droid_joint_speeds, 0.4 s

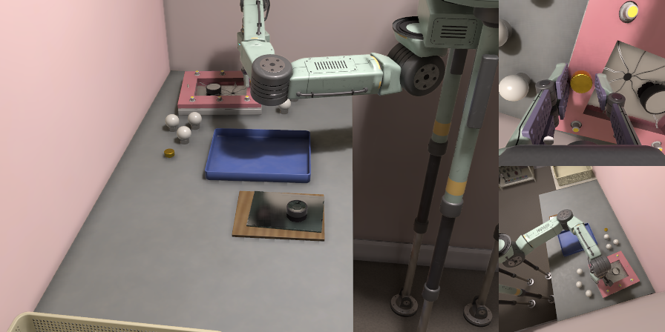R joints -25 90 78 106 -94 -101 162, 654 -221 61, 0 0 -100, 90 45 0, 33. Torso joints 587. Base. Camera 433 1373 860, 12 -81 -57, -99 -14 -2

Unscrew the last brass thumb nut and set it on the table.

[0.00, 0.00, 0.00, 0.00, 0.00, 0.00, 0.01, 0.88, 0.000, 0.000, 0.000, 0.000]
